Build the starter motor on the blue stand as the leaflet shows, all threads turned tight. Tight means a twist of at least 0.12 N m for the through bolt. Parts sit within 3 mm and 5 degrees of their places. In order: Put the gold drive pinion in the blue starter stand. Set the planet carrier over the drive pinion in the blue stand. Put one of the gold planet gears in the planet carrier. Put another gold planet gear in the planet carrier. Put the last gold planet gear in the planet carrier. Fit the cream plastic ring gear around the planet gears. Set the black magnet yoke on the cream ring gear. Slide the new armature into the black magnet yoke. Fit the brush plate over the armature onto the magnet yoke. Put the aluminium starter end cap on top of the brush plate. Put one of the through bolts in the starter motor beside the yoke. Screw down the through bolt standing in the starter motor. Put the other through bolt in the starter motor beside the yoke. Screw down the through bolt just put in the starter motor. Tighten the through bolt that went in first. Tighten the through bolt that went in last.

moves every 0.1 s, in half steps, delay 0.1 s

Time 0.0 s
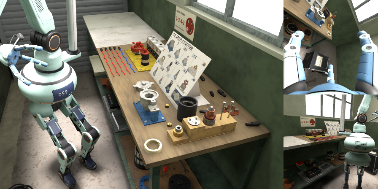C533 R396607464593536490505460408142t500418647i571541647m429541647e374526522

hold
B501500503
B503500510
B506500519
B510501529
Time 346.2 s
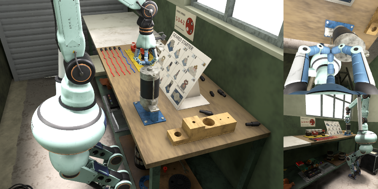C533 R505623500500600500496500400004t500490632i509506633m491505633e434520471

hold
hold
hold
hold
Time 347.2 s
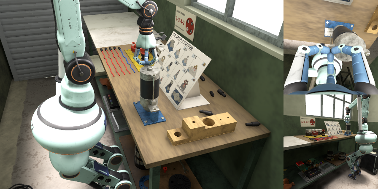C533 R505623500500600500493500400006t500488632i509506633m491505633e434520471

hold
hold
hold
R500484500m500501500
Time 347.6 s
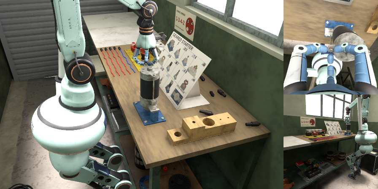C533 R505623500500600500493500400019t500482632i515509633m484508633e434520471

R500460500t500499500m500501500
R493434499t500488501i511506500m489507500
R482414495t500483505i517510507m483510507
R476404491t500483506
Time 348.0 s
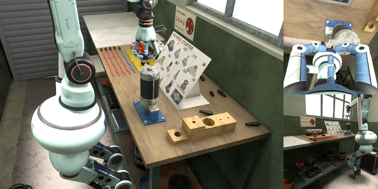C533 R504613499500600500493500400031t500476633i520512633m480512633e430520470

R476406489
R479422492t500496502
R484442494
R490466498
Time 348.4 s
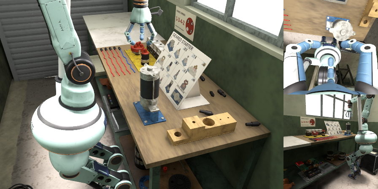C533 R500595497501600500493500400058t500463639i532519640m468519640e419522466

R496486500
R500498500
Rt500499501
hold
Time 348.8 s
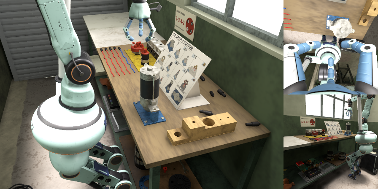C533 R498591497500600500493500400059t500463639i532519640m468519640e418522465

hold
hold
hold
hold
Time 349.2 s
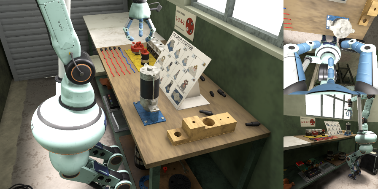C533 R498591497500600500493500400059t500462640i532519640m468519640e418522465

hold
hold
hold
hold
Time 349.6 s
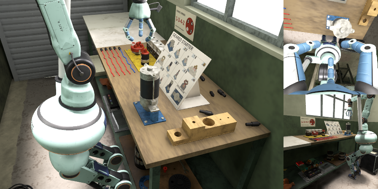C533 R498591497500600500493500400059t500462640i532519640m468519640e418522465

done
